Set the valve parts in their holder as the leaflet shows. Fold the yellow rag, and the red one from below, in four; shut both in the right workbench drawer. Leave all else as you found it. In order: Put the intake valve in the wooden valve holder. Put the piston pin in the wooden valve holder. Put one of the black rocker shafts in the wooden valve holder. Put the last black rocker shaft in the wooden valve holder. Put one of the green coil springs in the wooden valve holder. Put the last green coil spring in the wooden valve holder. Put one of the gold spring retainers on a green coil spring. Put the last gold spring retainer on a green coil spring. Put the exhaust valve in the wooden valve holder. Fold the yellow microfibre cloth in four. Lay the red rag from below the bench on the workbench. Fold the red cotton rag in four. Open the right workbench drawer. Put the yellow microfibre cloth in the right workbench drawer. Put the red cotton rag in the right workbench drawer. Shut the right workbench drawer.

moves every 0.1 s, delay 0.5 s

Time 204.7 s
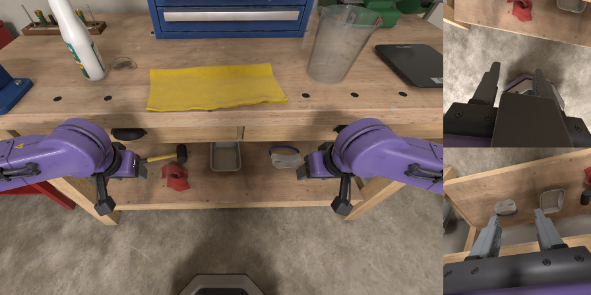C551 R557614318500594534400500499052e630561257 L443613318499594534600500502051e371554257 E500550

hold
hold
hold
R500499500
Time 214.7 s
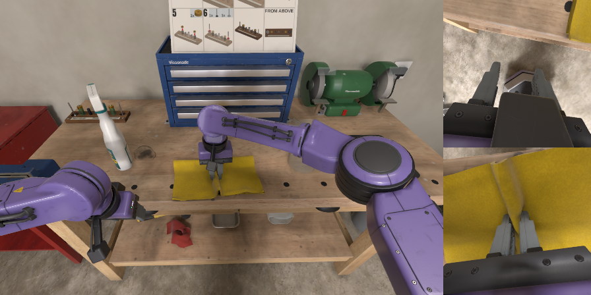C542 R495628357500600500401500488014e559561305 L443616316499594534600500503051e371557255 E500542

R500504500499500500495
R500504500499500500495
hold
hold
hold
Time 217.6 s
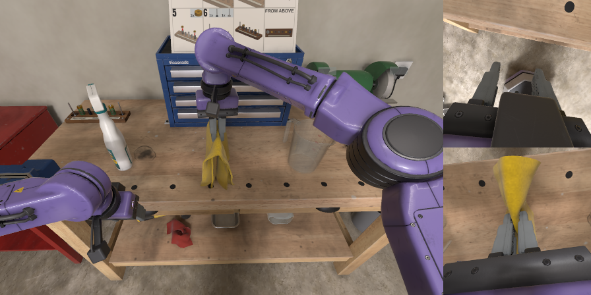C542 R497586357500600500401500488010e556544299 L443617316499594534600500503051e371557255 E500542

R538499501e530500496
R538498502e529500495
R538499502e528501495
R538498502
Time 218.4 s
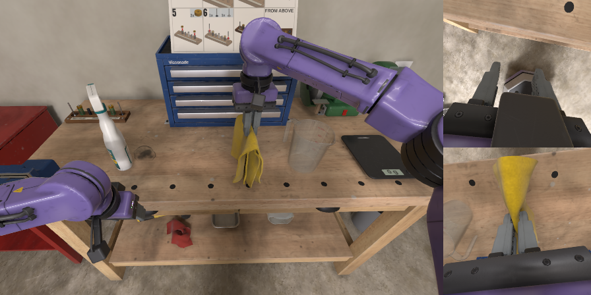C542 R521583358500600500401500488010e576542296 L443617316499594534600500503051e371557255 E500542

R523499501e514504496
R516499501
R509500501
hold
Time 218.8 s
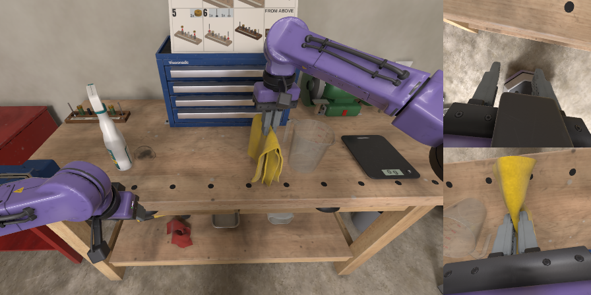C542 R533583359500600500401500488010e585542293 L443617316499594534600500503051e371557255 E500542

hold
hold
hold
hold
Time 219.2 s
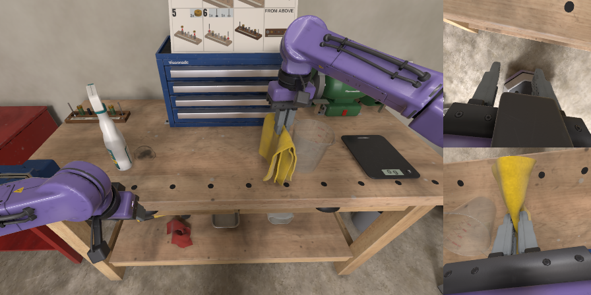C542 R539583359500600500401500488010e588543292 L442617316499594534600500503051e371557255 E500542

hold
hold
hold
hold
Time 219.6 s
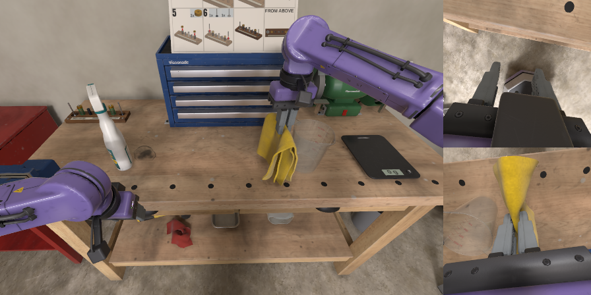C542 R540583359500600500401500488010e589543292 L443617316499594534600500503051e371557255 E500542

hold
hold
R503503500
R507506500500501500500
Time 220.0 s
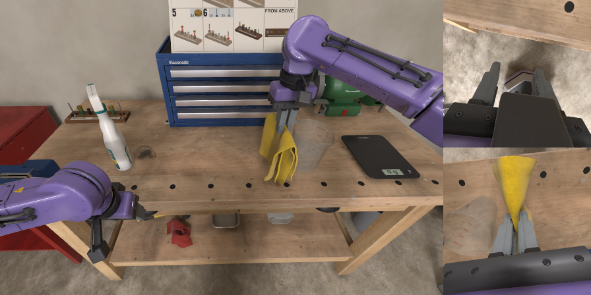C542 R540583359500600500401500488010e589543292 L443617316499594534600500503051e371557255 E500542

R512511500500502500500
R514515500500503500500
R512518500500503499500
R507521500501502498500
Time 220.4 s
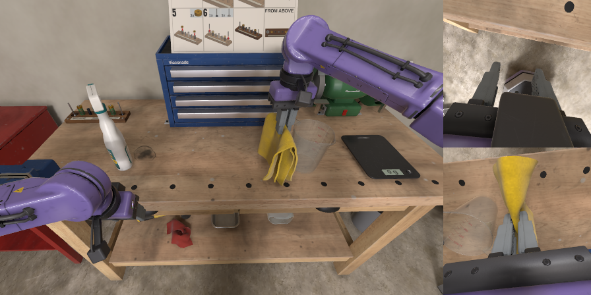C542 R540583359500600500401500488010e589543292 L443617316499594534600500503051e371557255 E500542

R499522499501501496500
R493522499501501495500e497507505
R487519499501501494500
R484517499500500493500
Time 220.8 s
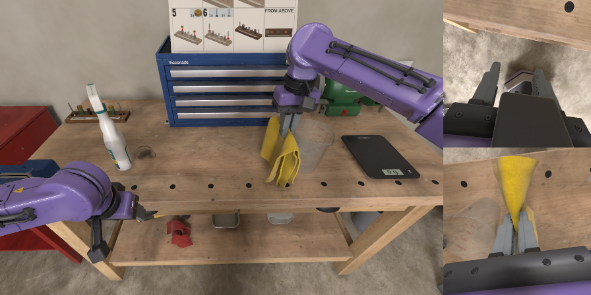C542 R544587359500600500400500491010e592545291 L442617316499594534600500503051e371557255 E500542

R482516500501500492500
R482516500501500491500
R481516500501500491500
R481515499501500491500
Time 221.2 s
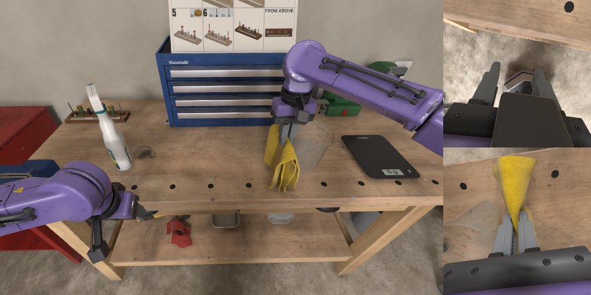C542 R543594359505600501400505492010e592547293 L443617316499594534600500503051e371557255 E500542

R481515499501500491500
R481515499501500490500e475503508
R481514500501500490500
R481514500501500490500
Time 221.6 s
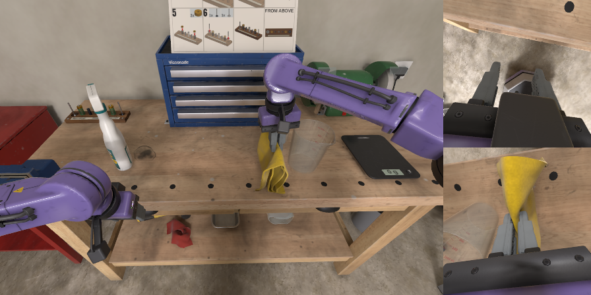C542 R537600359514599501401515492010e585547296 L443617316499594534600500503051e371557255 E500542

R482514500501500490500
R482515499501500490500
R482515499501500490500
R482515499501500490500
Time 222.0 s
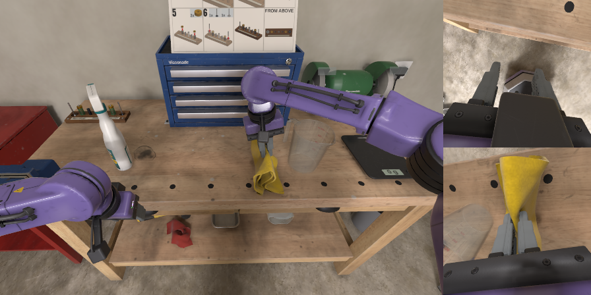C542 R531605359525597502403525492010e577547298 L443616316499594534600500503051e371557255 E500542

R482515500501500489500
R482515499501500489500
R482515499501500489500e466514503
R482515499501500490500
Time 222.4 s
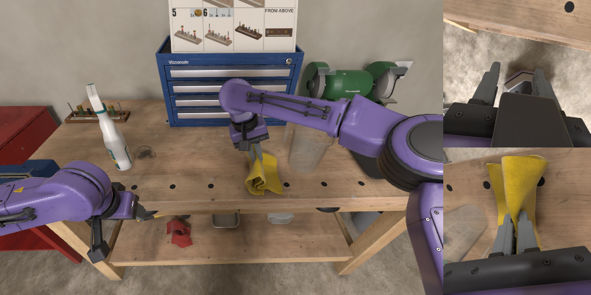C542 R525610359535594503407535493010e567548301 L443616316499594534600500503051e371557255 E500542

R482515499501500490500
R483515500501499489500
R484514500501499490500
R486512500501499491500
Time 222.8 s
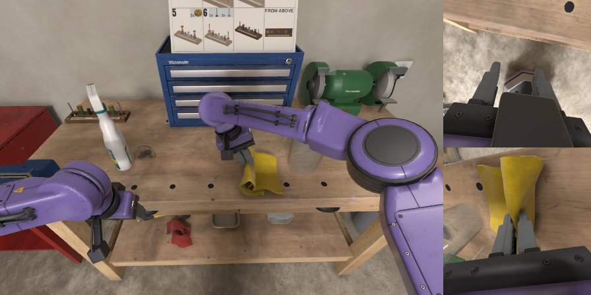C542 R519615358546589503412546494010e555551302 L443617316499594534600500503051e371557255 E500542

R489510499501500493500
R493507499501500495500
R496504499
hold
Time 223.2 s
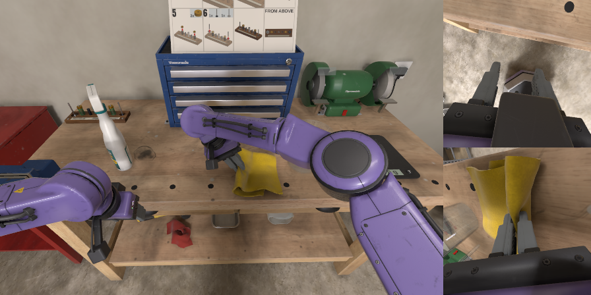C542 R513620358556583504418556494010e544557301 L443617316499594534600500503051e371557255 E500542

hold
hold
hold
R502494500500501502500
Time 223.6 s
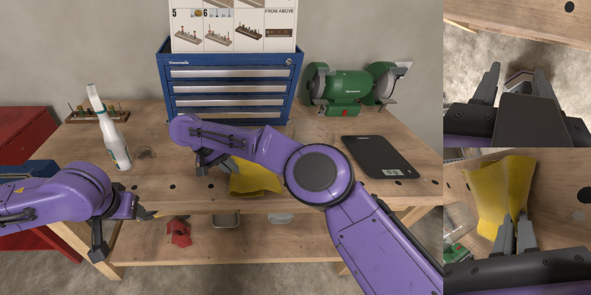C542 R510623358561579505421561494009e538561301 L443617316499594534600500503051e371557255 E500542

R505487500500502505500
R508476500500504510500
R511469500500506515500e534475503
R512464501500507517500e539475501
R513463501499508518500
R512465501499509518500
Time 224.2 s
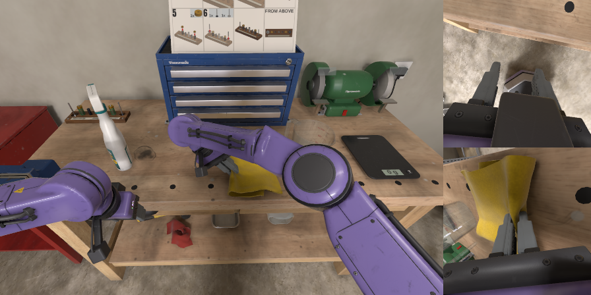C542 R510621358560580505420560495010e539560300 L443617316499594534600500503051e371557255 E500542

R511467502500510517500
R511470503501513515500
R511473504502517512500
R511476505503519509500
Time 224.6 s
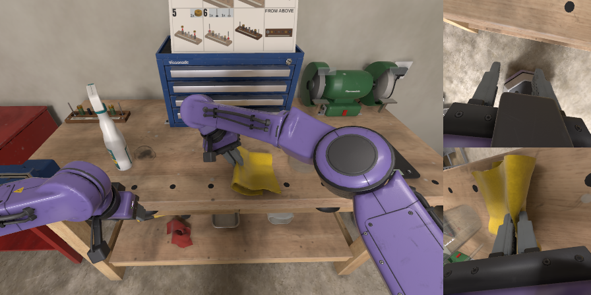C542 R513612358548588502412548499009e547553301 L443617316499594534600500503051e371557255 E500542

R510479506503520508500e512493497
R510480507503521508500
R510481507503521508500
R510481507504521508500
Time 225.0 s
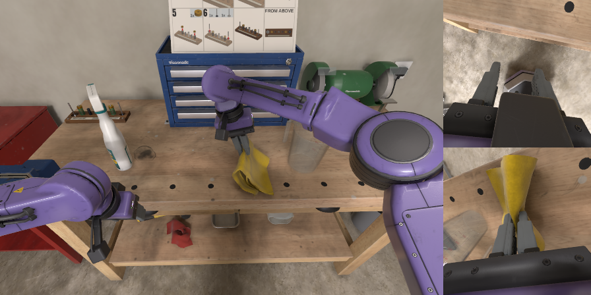C542 R517600359529596497405529513009e559546300 L443617316499594534600500503051e371557255 E500542

R510482507504521508500
R509483507503521508500
R509484508503521508500
R507488509504521507500
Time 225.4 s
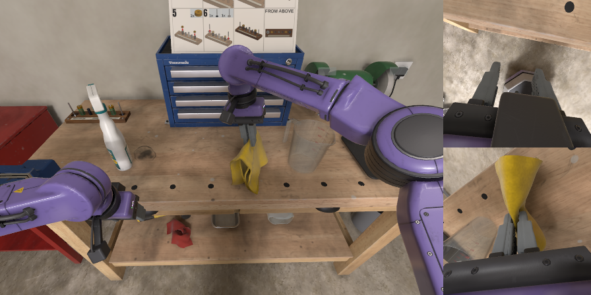C542 R521595361520598495408521533009e562544299 L443617316499594534600500503051e371557255 E500542

R507490510506521506500e511497497
R505494510507520505500
R504496511508520504500
R504497511508520504500
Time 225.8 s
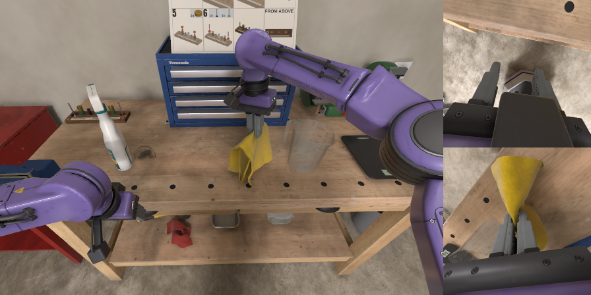C542 R524589363510599495417511554009e565541297 L443617316499594534600500503051e371557255 E500542

R504498511508521504500
R504498511507521505500
R504498512507521505500
R504498512507520505500
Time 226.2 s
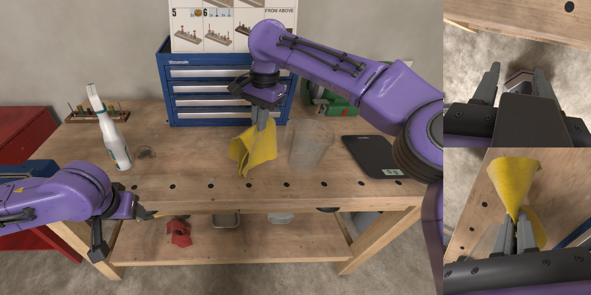C542 R526585367503600500431502572009e568540296 L443616316499594534600500503051e371557255 E500542

R504498512508520504500
R503498510507519504500e507496497
R503499508506516503500
R503499507505513503500
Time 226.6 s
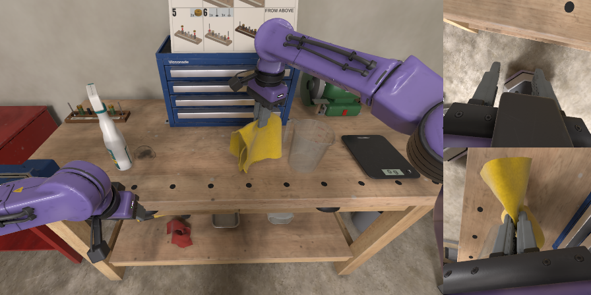C542 R527585371498600509452492588009e571537294 L443616316499594534600500503051e371557255 E500542

R502499505504509502500
R501499503
hold
hold
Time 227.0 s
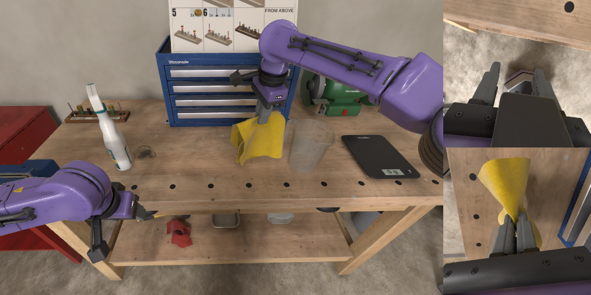C542 R528584374497599516471484594008e573536293 L443616316499594534600500503051e371557255 E500542

R500500500500501500500
hold
hold
hold
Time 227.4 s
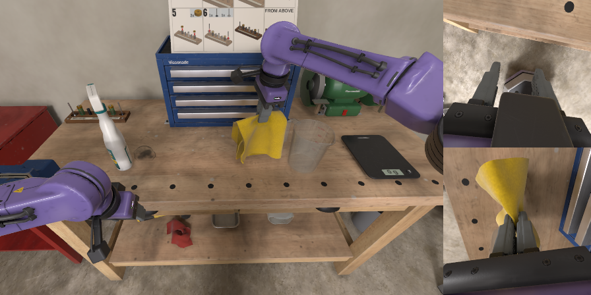C542 R529584376496598520480479596008e574535292 L443617316499594534600500503051e371557255 E500542

hold
hold
hold
hold
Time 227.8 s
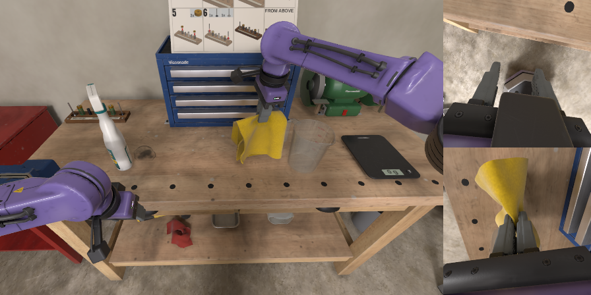C542 R529584376496598520481479596008e574535292 L443617316499594534600500503051e371557255 E500542

hold
hold
hold
hold
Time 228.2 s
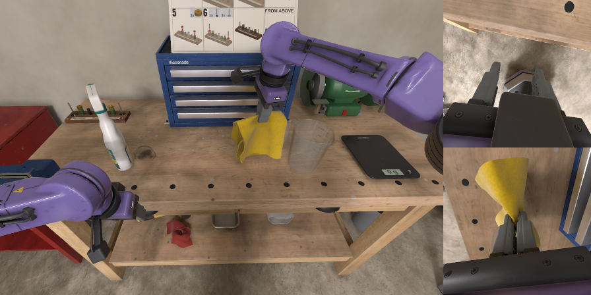C542 R529584376496598520481479596008e574535292 L443617316499594534600500503051e371557255 E500542

hold
hold
hold
hold
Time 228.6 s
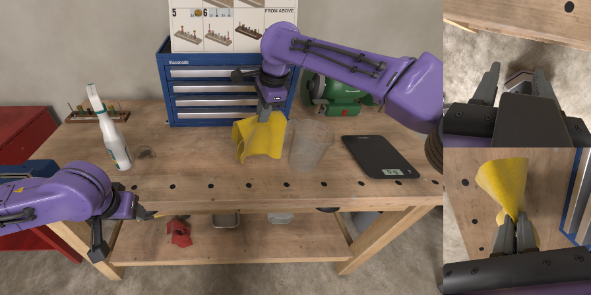C542 R529584376496598520481479596008e574535292 L443617316499594534600500503051e371557255 E500542

hold
hold
hold
hold
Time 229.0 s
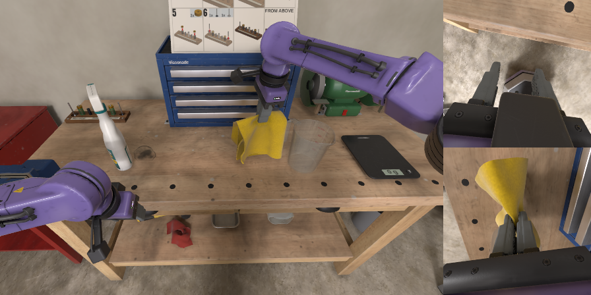C542 R529584376496598520481479596008e574535292 L443617316499594534600500503051e371557255 E500542

hold
hold
hold
hold
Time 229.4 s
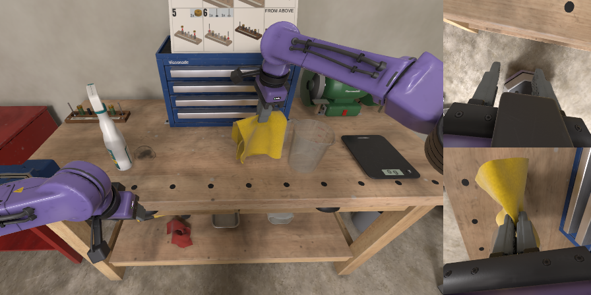C542 R529584376496598520481479596008e574535292 L443617316499594534600500503051e371557255 E500542

hold
hold
hold
hold
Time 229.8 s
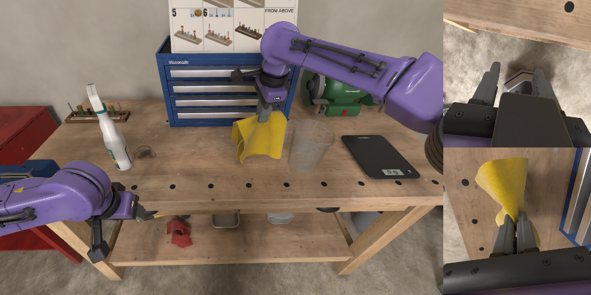C542 R529584376496598520481479596008e574535292 L443617316499594534600500503051e371557255 E500542

hold
R499500506502501501500
R498500513503502501500
R497501523506503501500
R495502530508503501500
R495503535510504501500
R494503536510504502500
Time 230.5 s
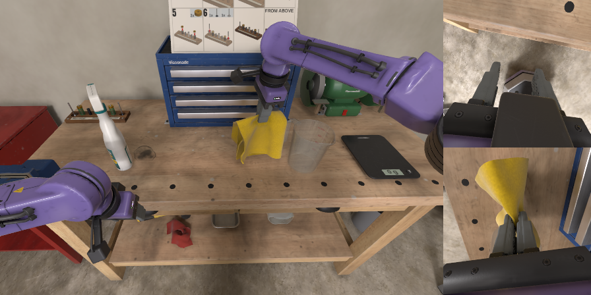C542 R529584376496598521481479596008e574535293 L443617316499594534600500503051e371557255 E500542

R495503537511504502500
R495503537511504502500
R495506534510504501500
R495509529509503501500
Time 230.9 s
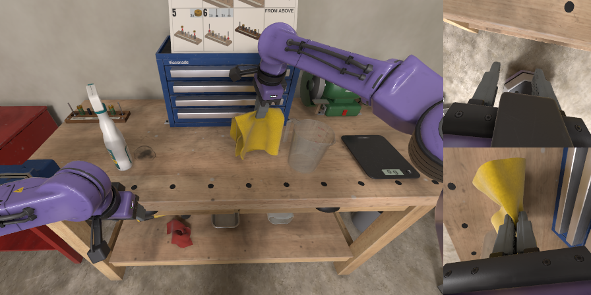C542 R527585385496596528484472595008e569538295 L443617316499594534600500503051e371557255 E500542

R497516519506502501500e495515507
R499522509
R502523495502501501500
R503520483
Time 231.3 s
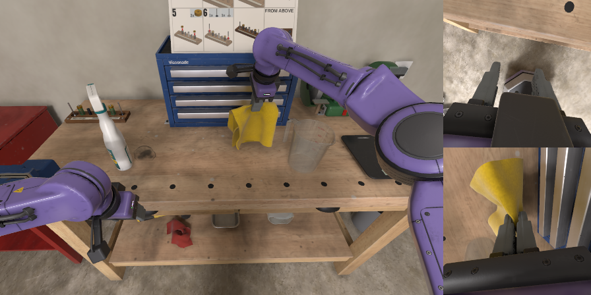C542 R526586395495593537488463592008e563542298 L443617316499594534600500503051e371557255 E500542

R504515474
R504512469
R505511467
R506511466e527481484
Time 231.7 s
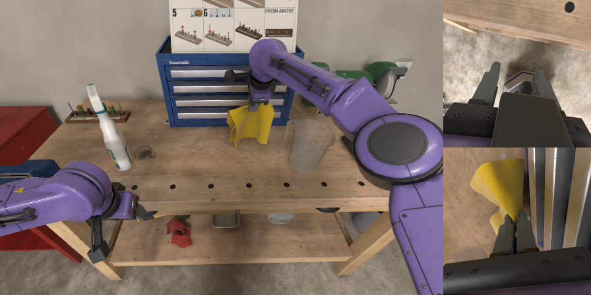C542 R525593401495590543491457590008e561548300 L443617316499594534600500503051e371557255 E500542

R506512466
R505512466
R504513467
R504515468
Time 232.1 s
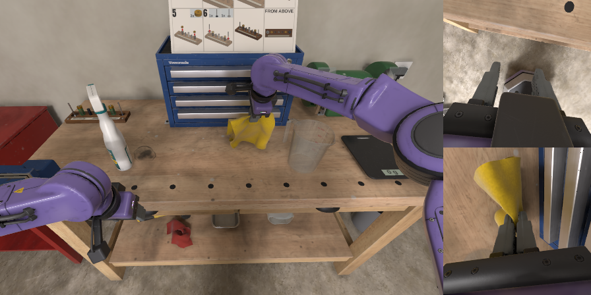C542 R526598392495590544491456589008e571540296 L443617316499594534600500503051e371557255 E500542

R504516469e515490487
R505517469e514492488
R504517470500500500500e513492488
R504518470e510491488
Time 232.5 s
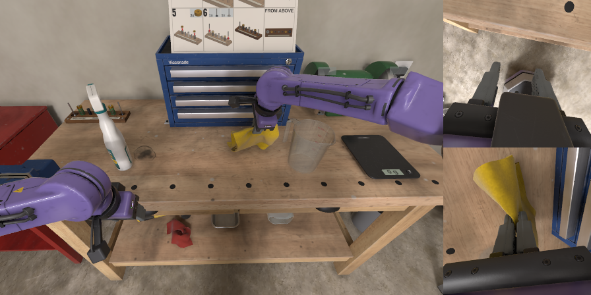C542 R528601381495590544491456589008e579534290 L442617316499594534600500503051e371557255 E500542

R503518470501500500500e508491489
R502518470e506490488
R502519470e500487488
R502519471501500500500e492483486
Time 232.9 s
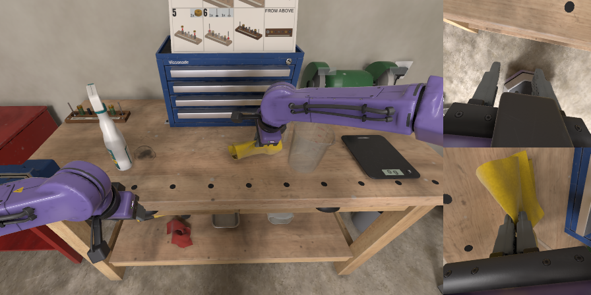C542 R529607371495590544491456589008e584530286 L443617316499594534600500503051e371557255 E500542

R502519471e485479485
R502518471501500500500e479478484
R502516473e475478484
R502515476501501500500e473480485
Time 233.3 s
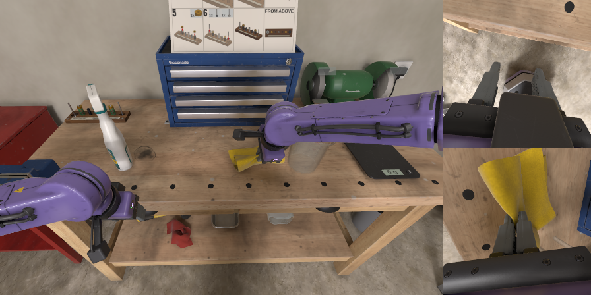C542 R530612362495589545491455589008e586528283 L443617316499594534600500503051e371557255 E500542

R502512482e475484488
R501509487e479489491
R501505493500500500500e487493494
hold
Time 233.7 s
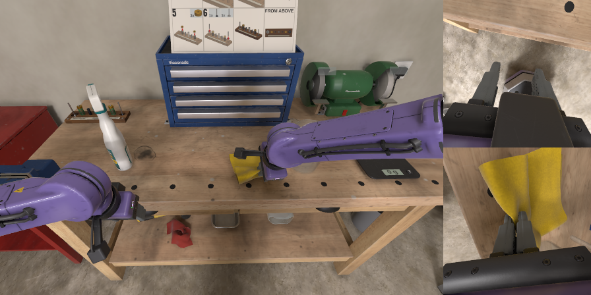C542 R531618352495589545491454588008e582522278 L443617316499594534600500503051e371557255 E500542

hold
hold
hold
hold
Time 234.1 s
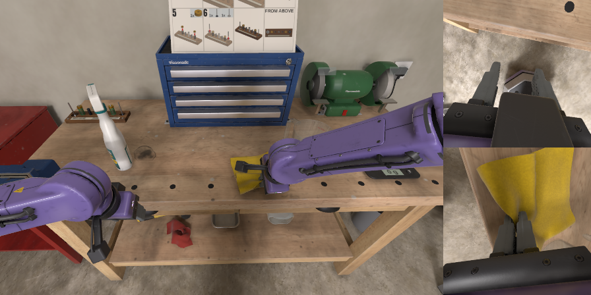C542 R531622346495589546491454588008e572516274 L443617316499594534600500503051e371557255 E500542

R500499500500500500528
hold
hold
R500500500
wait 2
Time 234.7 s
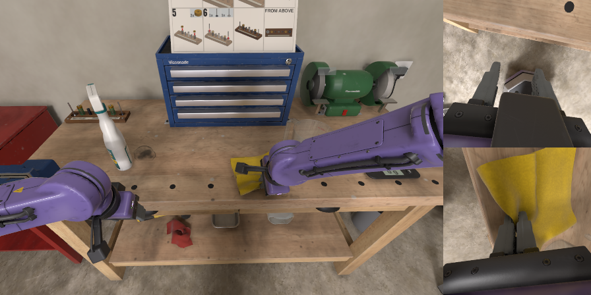C542 R531623346495589546491454588008e572516273 L443617316499594534600500503051e371557255 E500542

R500491496e499494492
R500482492e501490483
R501469487501500500500e510486474
R502463484501499500500
R505468483501494497500
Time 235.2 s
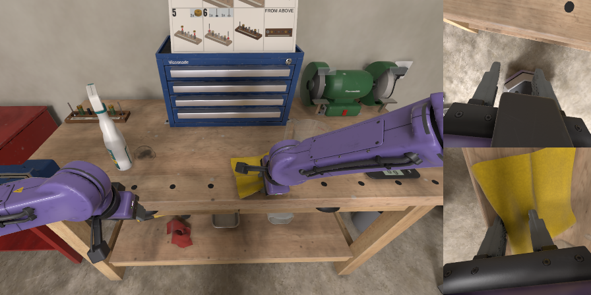C542 R531622346495589546491454588036e572516273 L443617316499594534600500503051e371557255 E500542

R507478485500488494503
R509489487500483491500 L500500500
R510495488499481490500
R511498488500481490500
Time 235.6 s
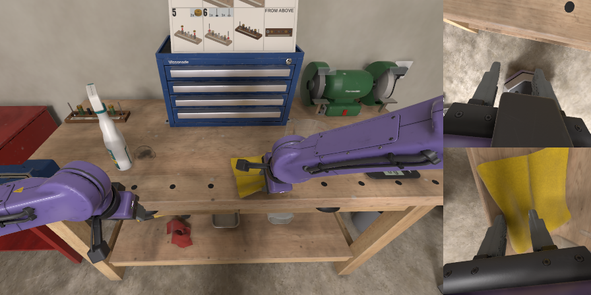C542 R532614343495588547491453588036e575512267 L443617316499594534600500503051e371557255 E500542

R511498488500481490500e523507494
R511499488500481490500e523507494
R510499489500481490503e522508495
R510499489500481489500e520507494
